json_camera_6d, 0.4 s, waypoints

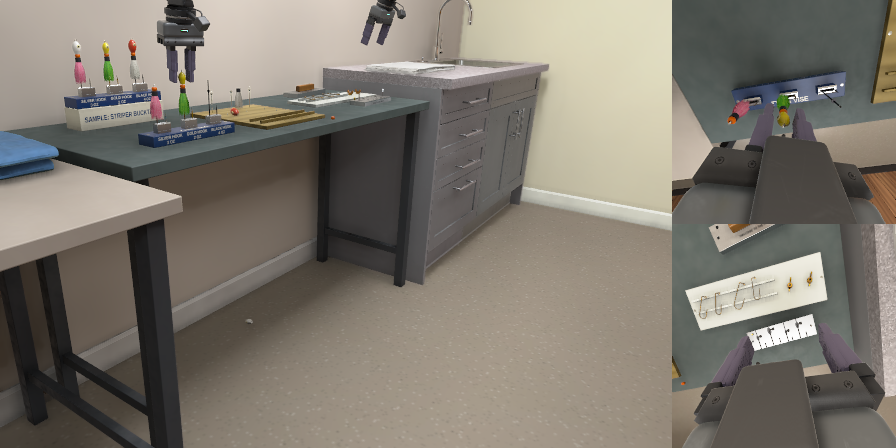R 138 -683 2001, -30 80 52, 61 -26 75, 94. L -367 -351 1276, -10 89 43, 81 -18 56, 30. Base. Camera 1099, 3 -94 -35
{"right": {"position": [0.138, -0.683, 2.001], "rotation": [-0.735, -0.543, 0.405, 0.606, -0.259, 0.752], "gripper": 0.094}, "left": {"position": [-0.367, -0.351, 1.276], "rotation": [-0.578, -0.410, 0.705, 0.809, -0.178, 0.560], "gripper": 0.030}, "base": [0.000, 0.000, 0.000]}

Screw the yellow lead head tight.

{"right": {"position": [0.138, -0.683, 2.001], "rotation": [-0.736, -0.543, 0.405, 0.606, -0.259, 0.752], "gripper": 0.094}, "left": {"position": [-0.367, -0.351, 1.274], "rotation": [-0.586, -0.305, 0.751, 0.810, -0.181, 0.558], "gripper": 0.030}, "base": [0.000, 0.000, 0.000]}
